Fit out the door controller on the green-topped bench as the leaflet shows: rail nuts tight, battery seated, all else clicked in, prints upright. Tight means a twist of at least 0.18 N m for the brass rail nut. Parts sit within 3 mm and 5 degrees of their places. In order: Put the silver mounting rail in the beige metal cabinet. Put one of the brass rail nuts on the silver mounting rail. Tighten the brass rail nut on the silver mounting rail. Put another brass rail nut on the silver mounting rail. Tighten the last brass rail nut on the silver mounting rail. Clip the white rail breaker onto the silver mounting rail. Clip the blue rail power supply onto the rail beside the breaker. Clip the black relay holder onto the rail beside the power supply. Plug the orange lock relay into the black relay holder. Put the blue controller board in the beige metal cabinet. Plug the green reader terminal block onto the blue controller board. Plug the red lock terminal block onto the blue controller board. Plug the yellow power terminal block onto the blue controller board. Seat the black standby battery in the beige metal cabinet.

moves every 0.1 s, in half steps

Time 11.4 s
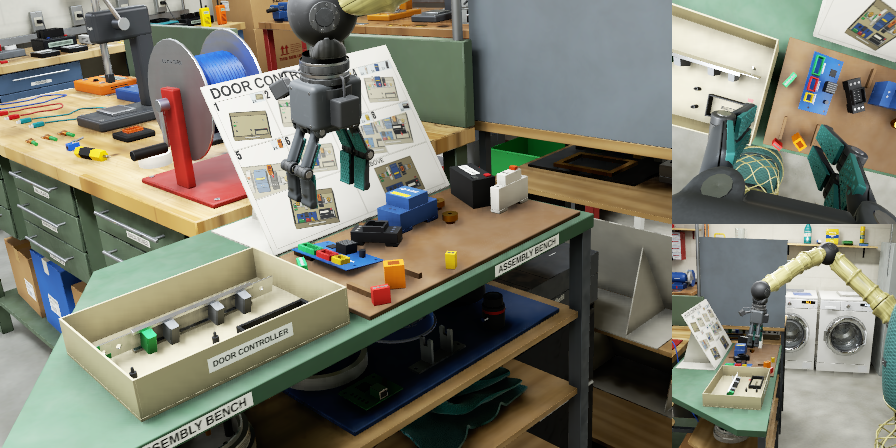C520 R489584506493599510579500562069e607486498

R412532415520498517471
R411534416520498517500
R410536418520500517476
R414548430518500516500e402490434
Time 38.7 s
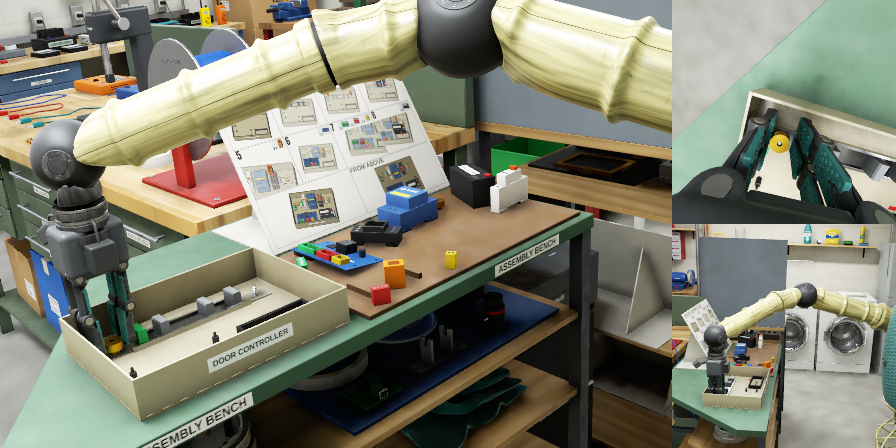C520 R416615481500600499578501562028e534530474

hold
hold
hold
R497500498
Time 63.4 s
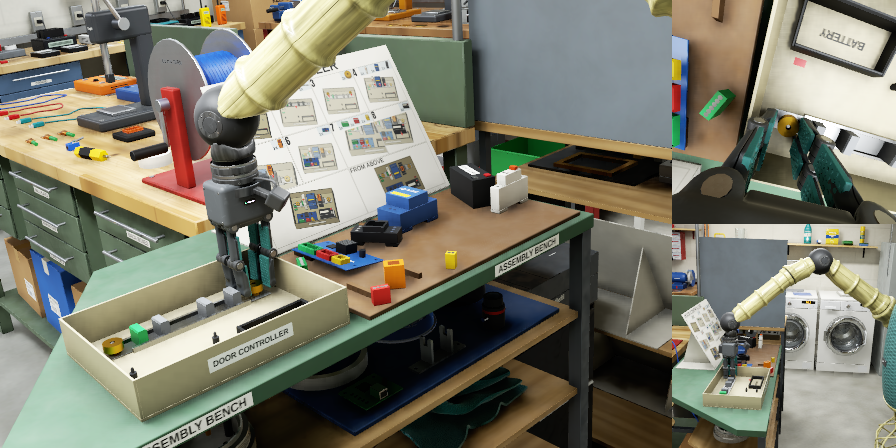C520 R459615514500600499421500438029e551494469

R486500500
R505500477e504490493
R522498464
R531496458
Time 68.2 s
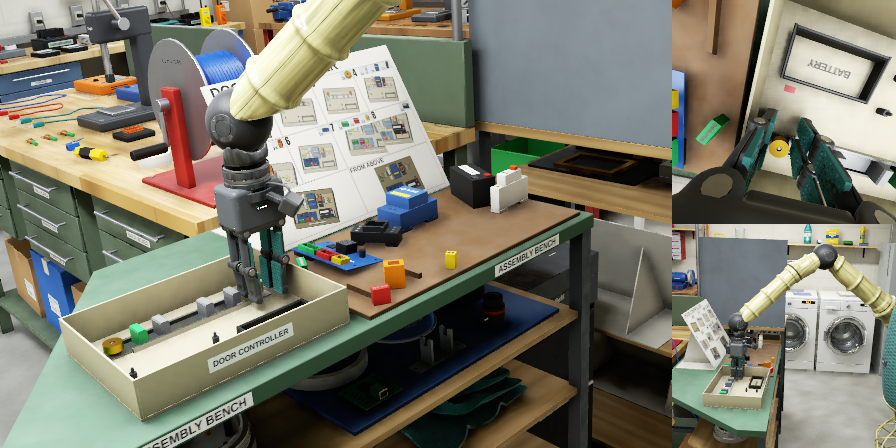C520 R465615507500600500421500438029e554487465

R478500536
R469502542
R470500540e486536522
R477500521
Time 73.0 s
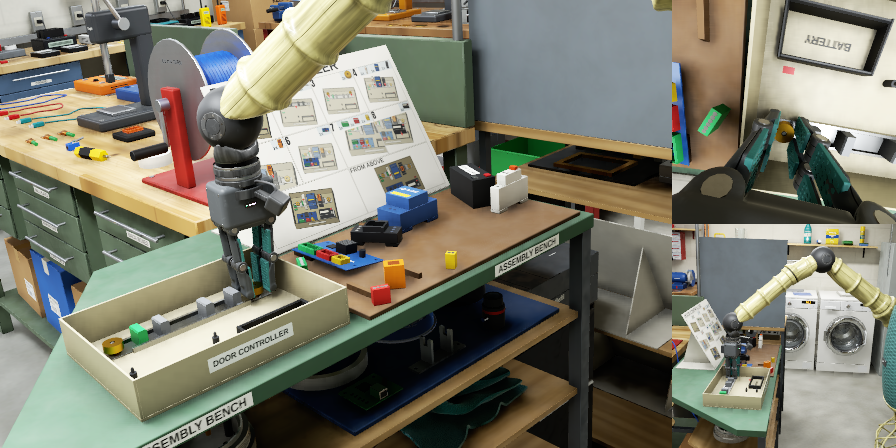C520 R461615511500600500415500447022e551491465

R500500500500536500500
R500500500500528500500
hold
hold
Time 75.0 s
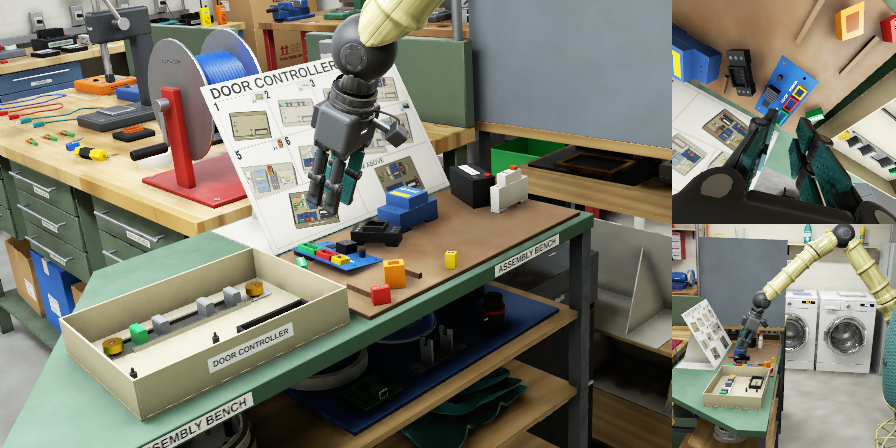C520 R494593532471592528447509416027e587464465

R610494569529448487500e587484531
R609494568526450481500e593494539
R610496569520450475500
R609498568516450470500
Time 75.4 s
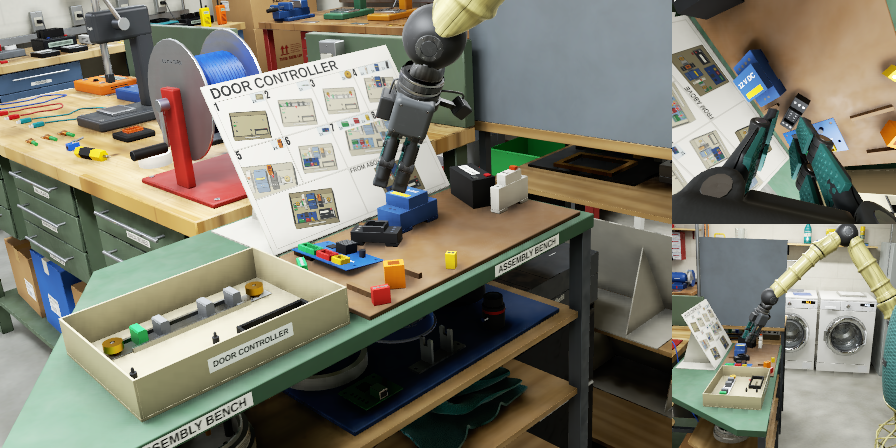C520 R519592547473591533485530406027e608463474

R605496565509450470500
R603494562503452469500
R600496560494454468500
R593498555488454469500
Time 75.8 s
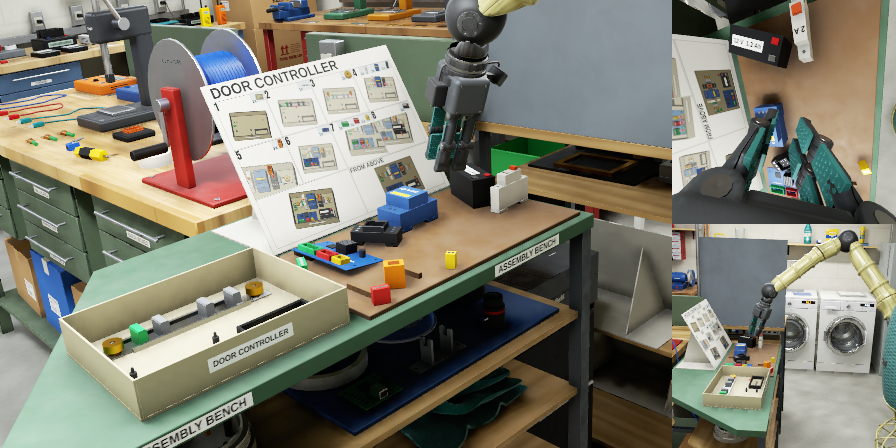C520 R541591560483595524527528408027e633471488

R593496555481452470500
R598492558474450470500
R592498553474452474500e553570554
R566510538479466480500e527554540
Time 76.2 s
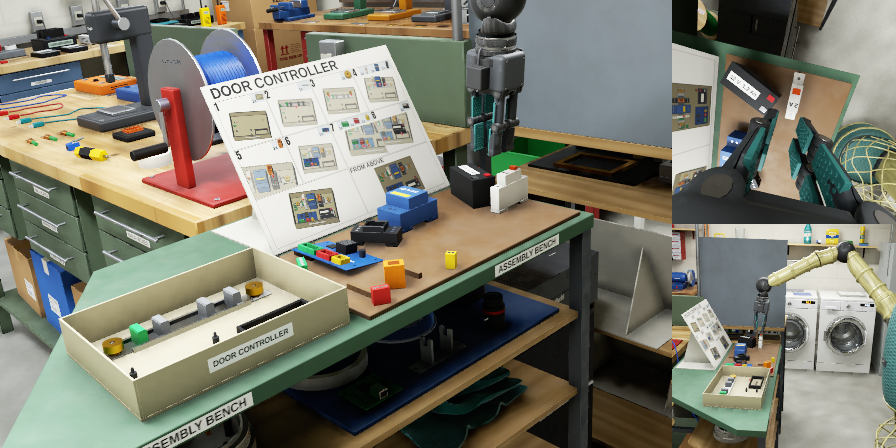C520 R559590571495600506559508420027e650486501

R537514520487480487500e506532525
R512506507
hold
R499496497500500500500
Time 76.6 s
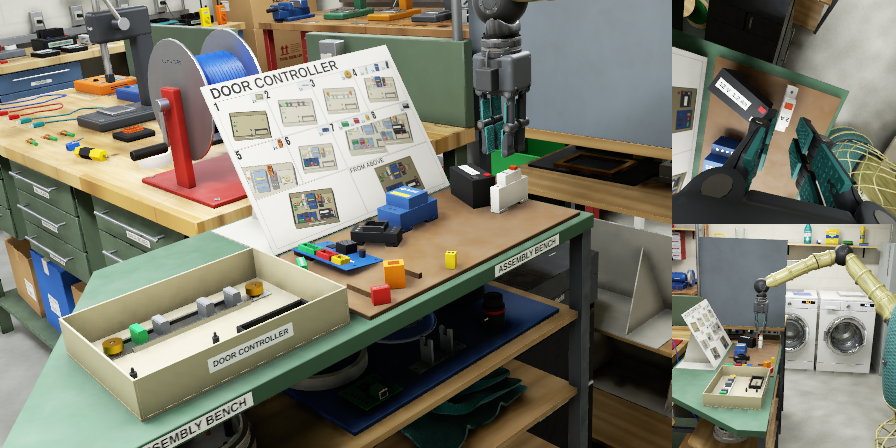C520 R564592574500600500566500425027e651490504

hold
R498500499
hold
hold
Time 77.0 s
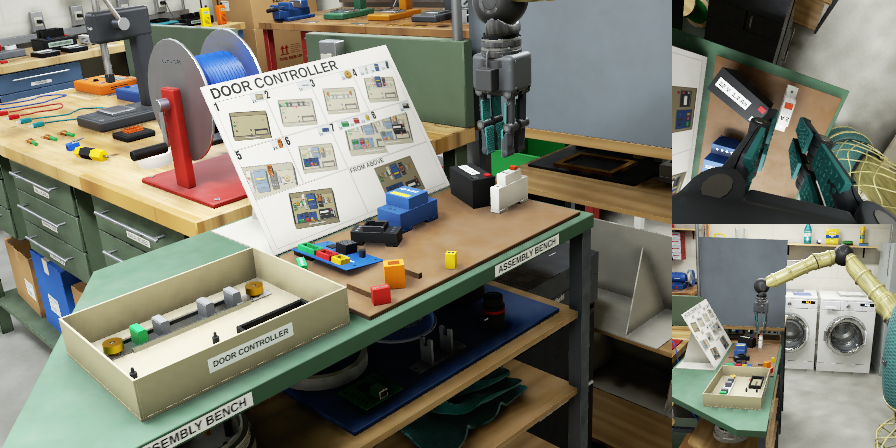C520 R564592574500600500566500425027e651490504

R497498498
hold
hold
hold
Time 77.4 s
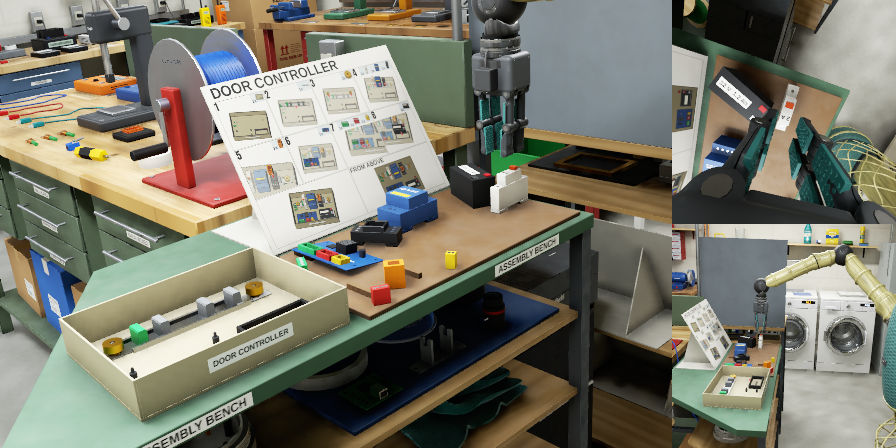C520 R563592573500600500566500425027e651490504

R509524508
R518550516
R516560512
R507550504
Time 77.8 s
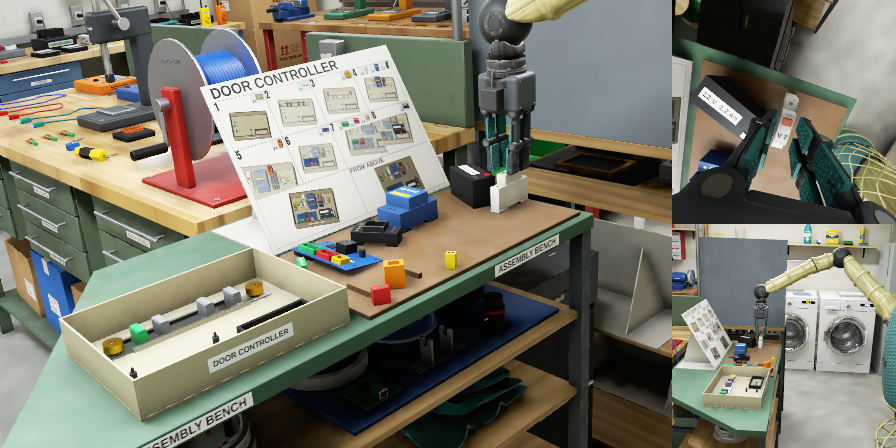C520 R566601576500600499566500425027e651493507

R498524499
R499506497
hold
R500500500500500500474
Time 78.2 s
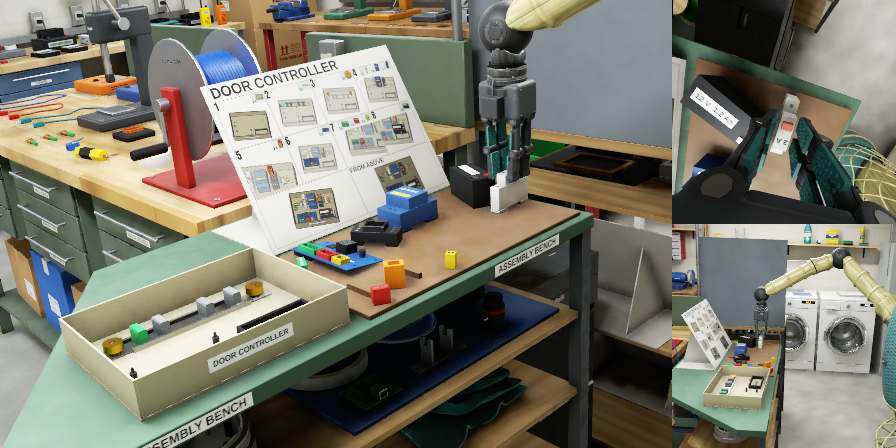C520 R566604576500600500566500425026e650495507

hold
hold
R499498497
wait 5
R501496498
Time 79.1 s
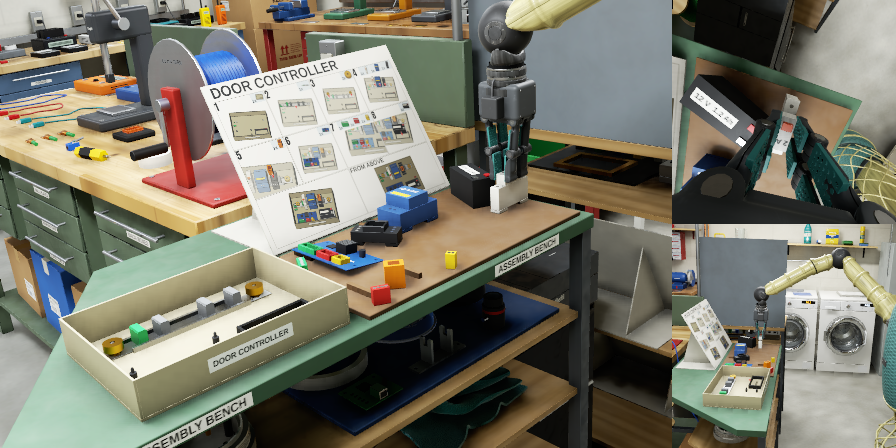C520 R566604576500600499566500425018e650495507

hold
R500498500
hold
hold
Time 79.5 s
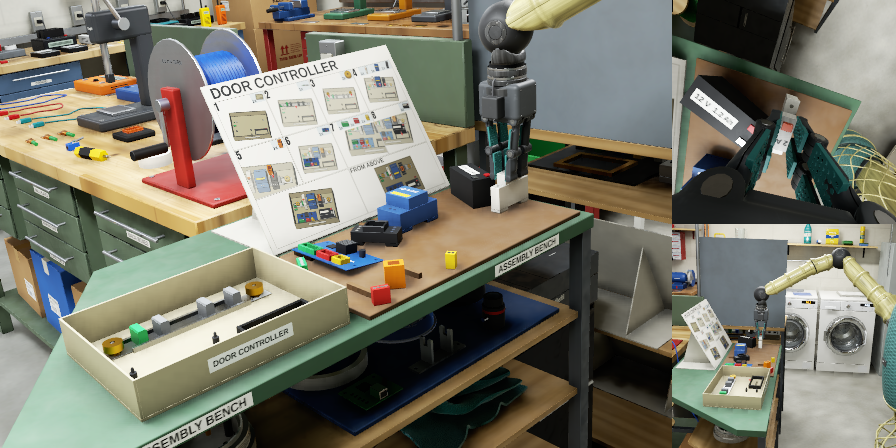C520 R566604576500600499566500425018e650495507

R501470498
R499438497
R489410491503504502500e511468474
R474404481507508504500e507460469
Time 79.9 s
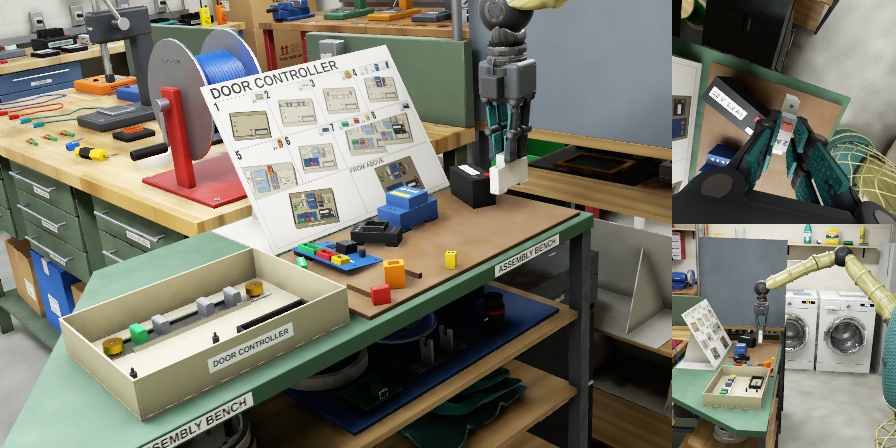C520 R565593576499600501565501424018e652490504

R442432461513518510500e490450463
R408468443520530517500e469444459
R394494432524534522500
R392498431522534525500
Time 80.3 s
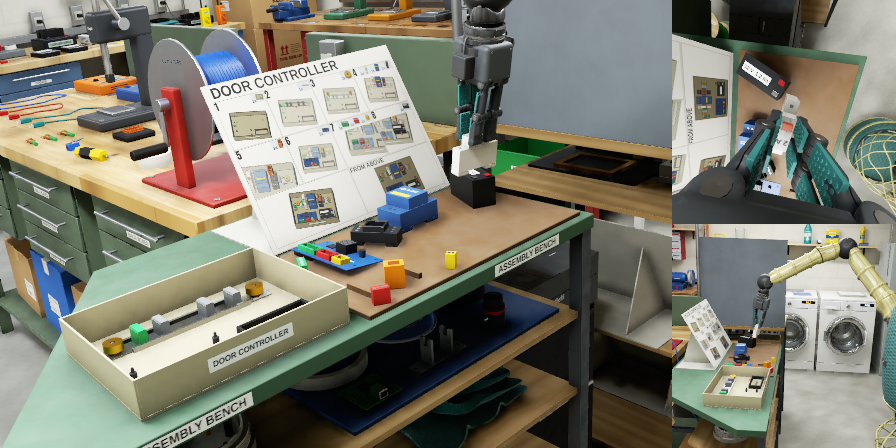C520 R552584567491599512552515416018e646479495

R393498429516534527500
R393498429512534526500
R393500429507532526500e405452441
R393498429503532525500e402460442
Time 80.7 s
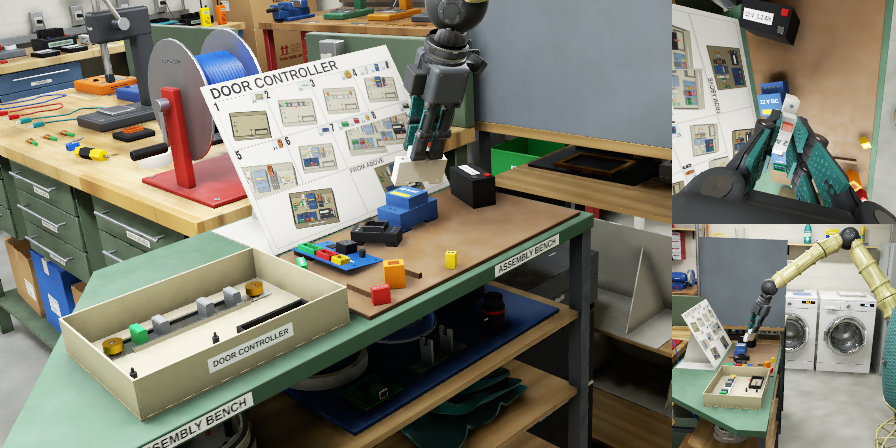C520 R526584550477593529521534408018e627466483

R395496430498532522500e401468443
R393498429493532522500
R392498428489530521500
R393496429486530519500
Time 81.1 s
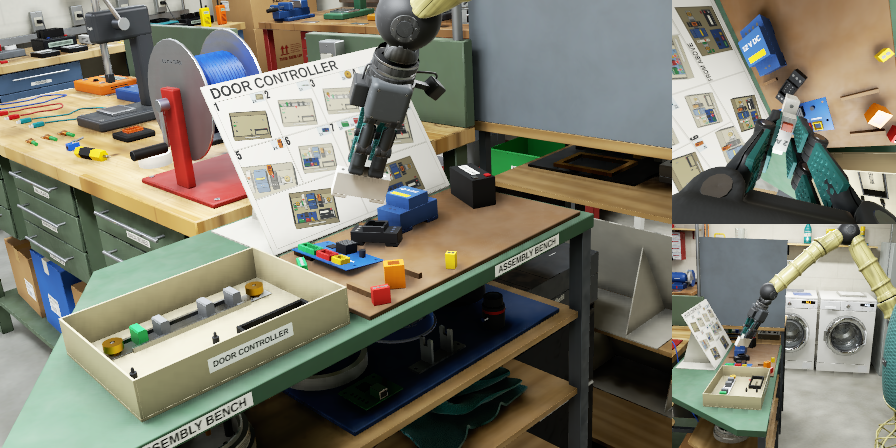C520 R503583535470590532493531405018e606461471

R395496430483530516500
R395498430482530514500
R396500428481530512500
R396500428480530506500
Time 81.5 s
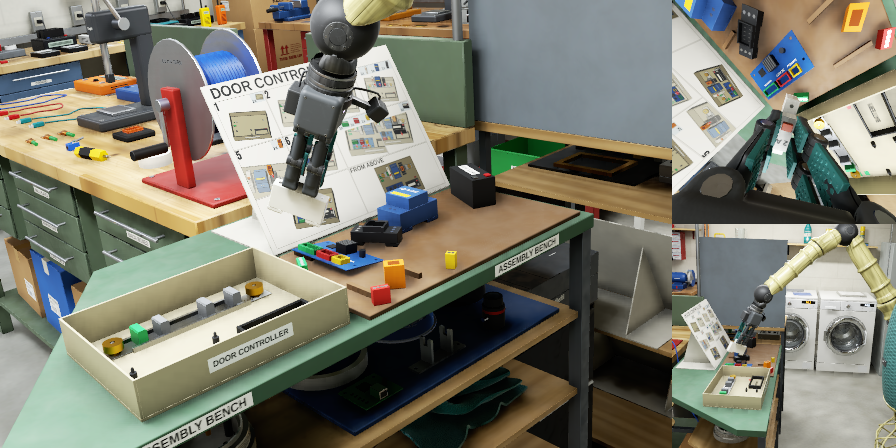C520 R480583520468591527469517406018e588462462

R395502430478530501500e419528475
R397502431478532498500e417534479
R398506429476534492500
R396506428475534487500
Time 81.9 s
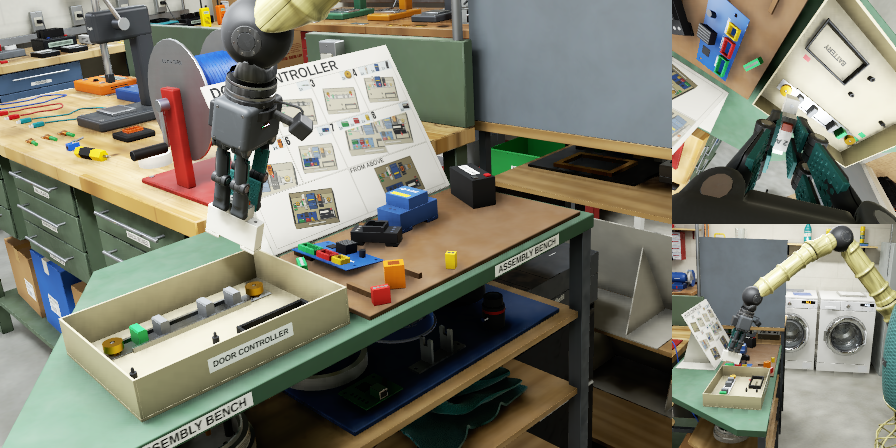C520 R458584505476595518447503415018e569469456

R398508429477534484500
R400510431478534482500
R403518433479532480500e397590481
R413528439482528479500e411602506
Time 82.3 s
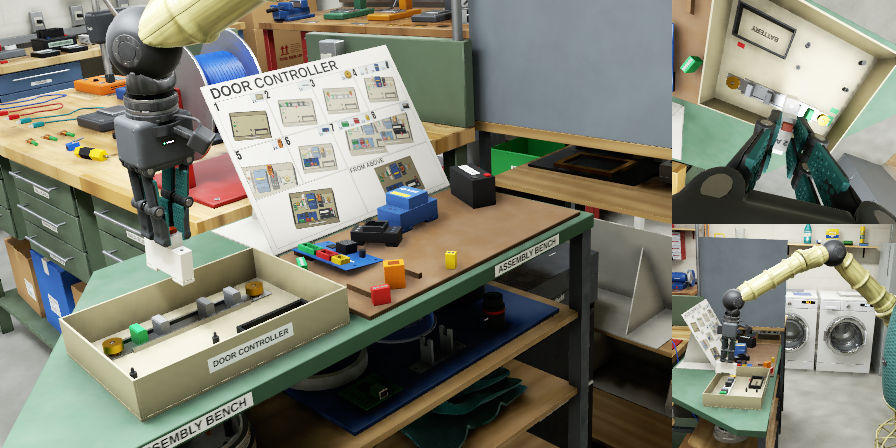C520 R439585492492599507429499430018e546486450

R447542465489518488500e446578516
R482550491e475542513
R502538501499502502500e492518509
R503522502e497506505
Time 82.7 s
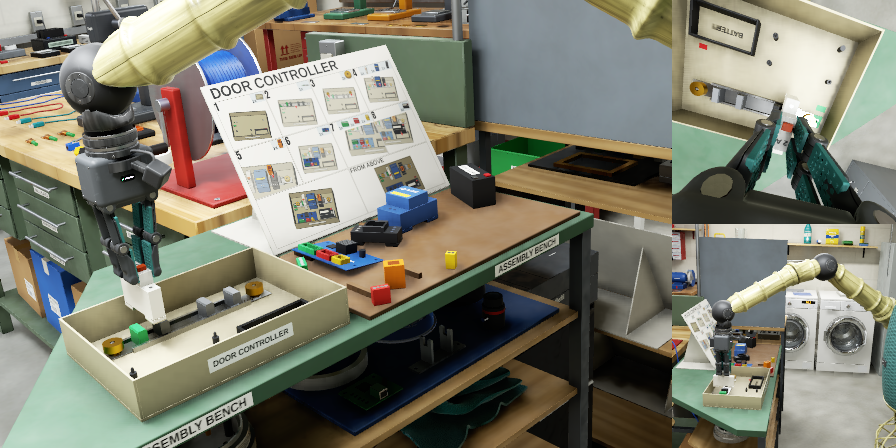C520 R429595485500600500421500438018e538497453

R502512501e498502503
Re499502502
hold
R500498500
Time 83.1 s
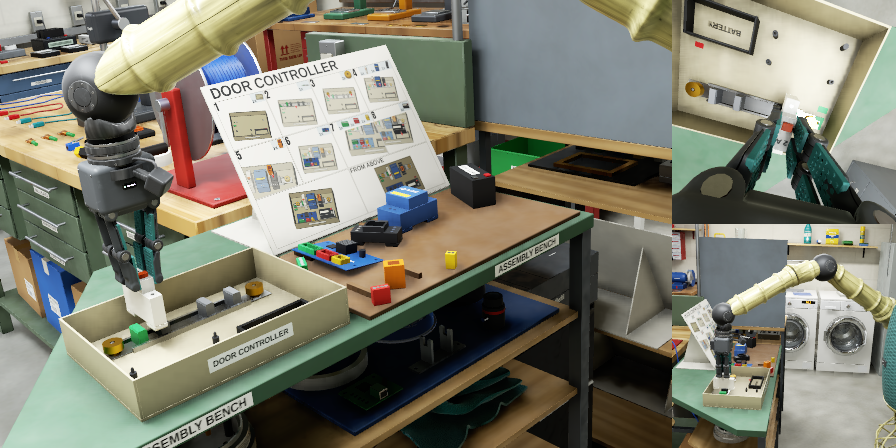C520 R429597485500600500421500438018e537498453

hold
hold
R502500501
hold
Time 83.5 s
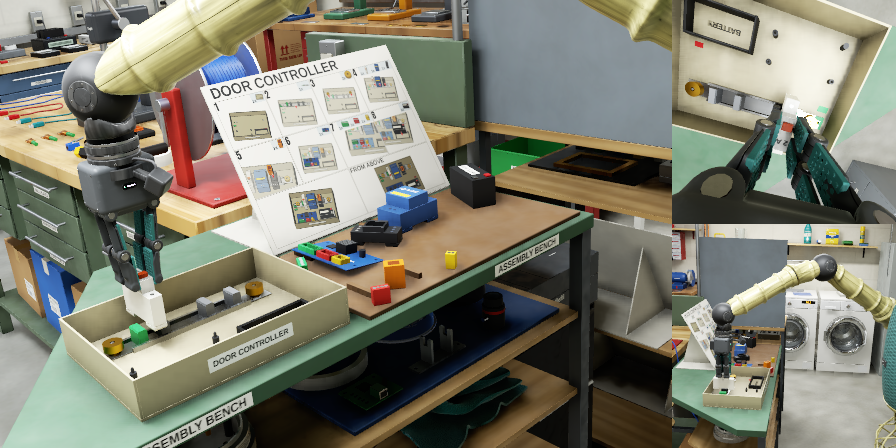C520 R429597486500600500421500438018e537498453

hold
R500500500
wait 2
R500500500
R500504500
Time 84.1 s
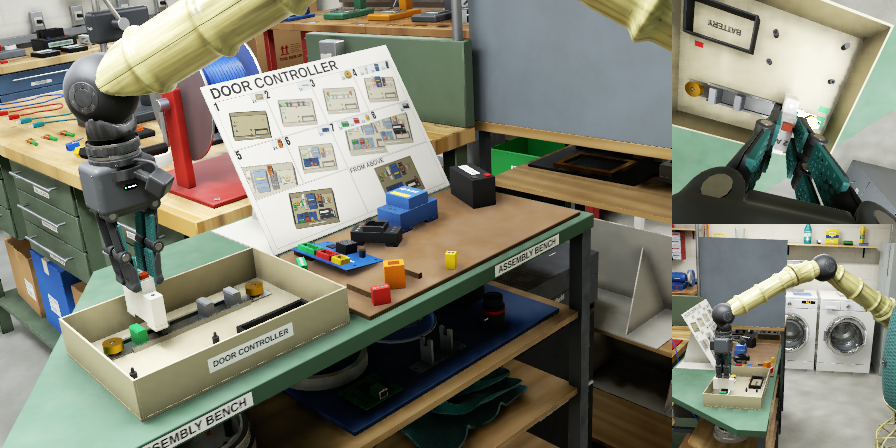C520 R429598486500600500421500438018e537498453

R500510500
R501514498
R499516497
R499514497
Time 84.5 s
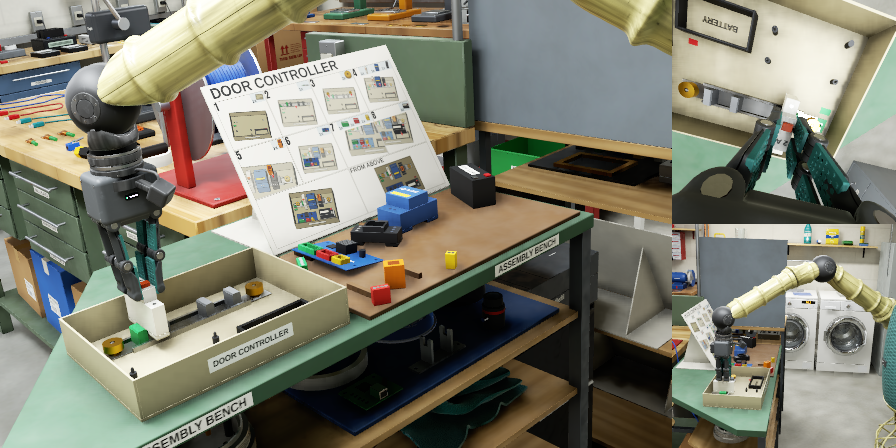C520 R429601486500600501421500438018e537499453

R500508500
hold
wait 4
R499498497
hold
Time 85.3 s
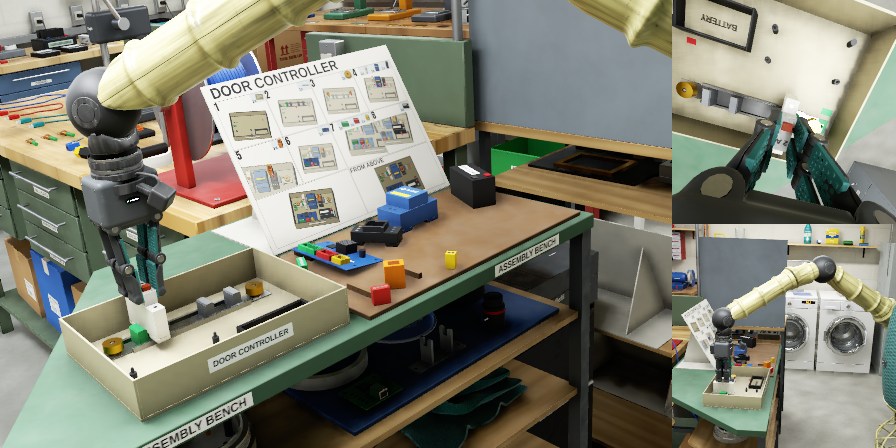C520 R429602486500600501421500438018e536500453

hold
R499506497e503504511
R499514497500498500500e503510518
R500520500e502512520
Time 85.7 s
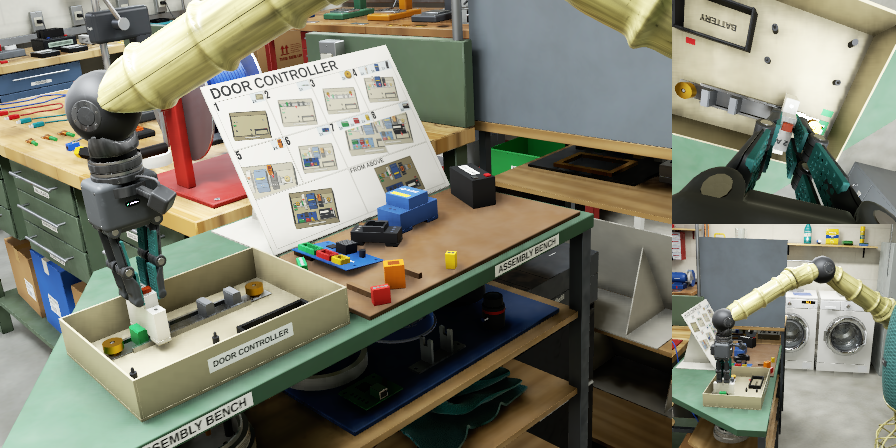C520 R429603485501600501422501438018e536501455

R500520500e503512521
R501520498
R499524497
R499526497
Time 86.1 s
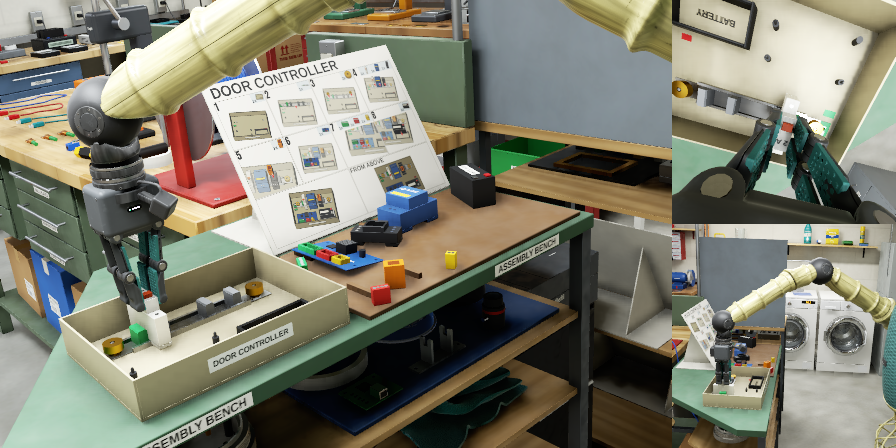C520 R429604486500600501422501437018e537502457

hold
R499516497
R499508497
R500500496
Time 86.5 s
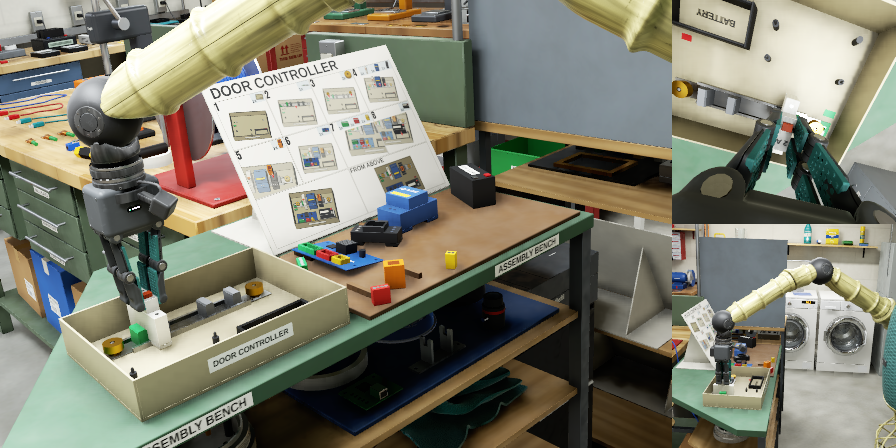C520 R429604486500600501422501437018e537502457

R499494497
R499492497
hold
hold
R499492497500500500512
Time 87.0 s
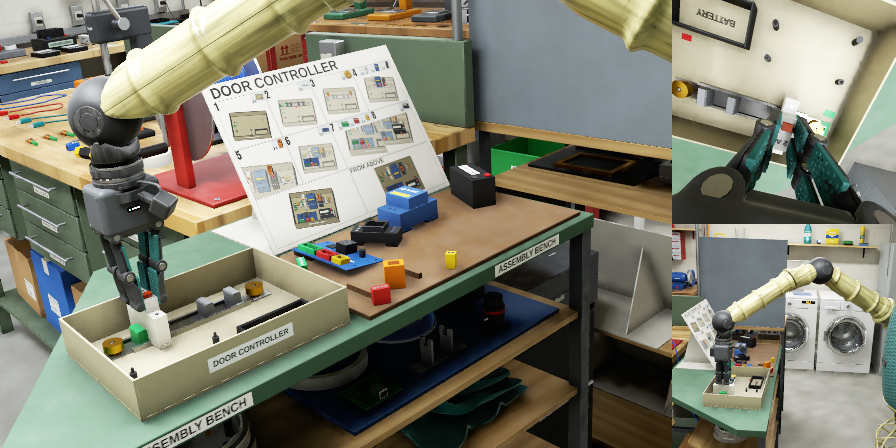C520 R429604486500600501422501437019e537502457

hold
hold
hold
hold
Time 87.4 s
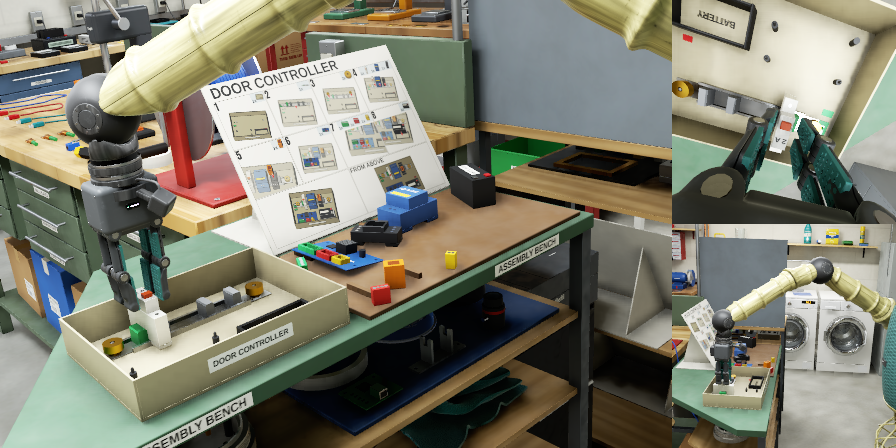C520 R429603486500600501422501437030e537501457

hold
hold
R503472502
R509448508501500506504
R535444534508500517500
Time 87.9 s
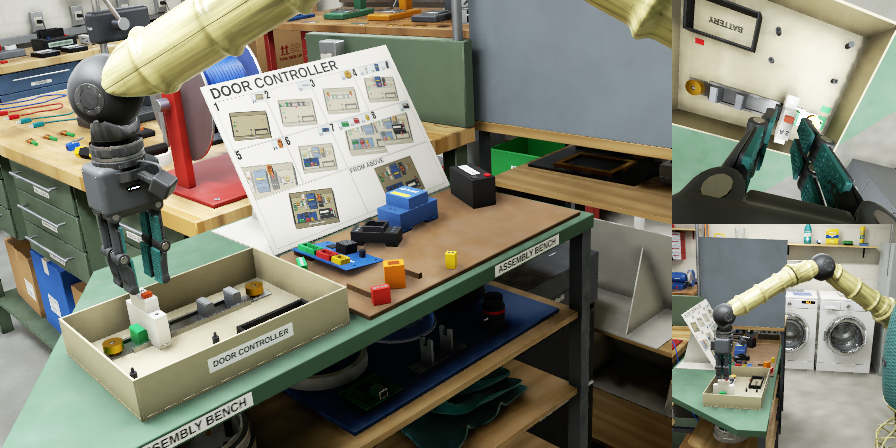C520 R430597487497600502422499437033e539498456

R565460562517500529507
R581476581521500534500e605404520
R588488585523500535503
R587496584522498530500
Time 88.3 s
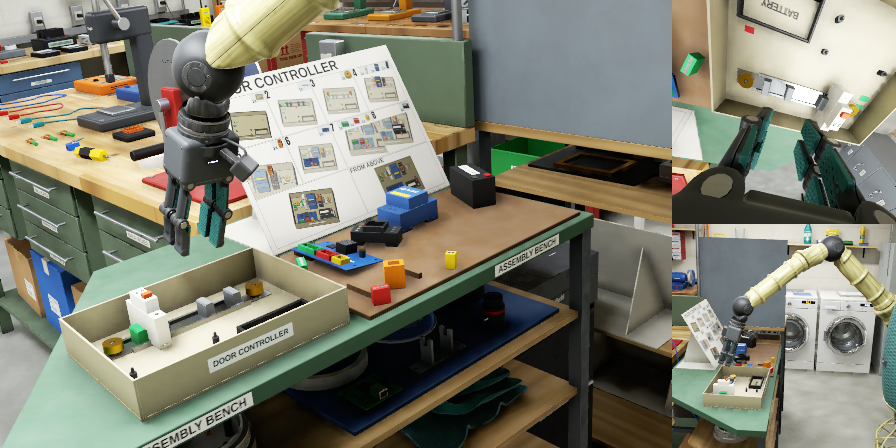C520 R448592504472594518424489436040e559479460

R588496585519500523504
R590496586515500514500
R592500588512500507503
R590502587511502502500e555484529
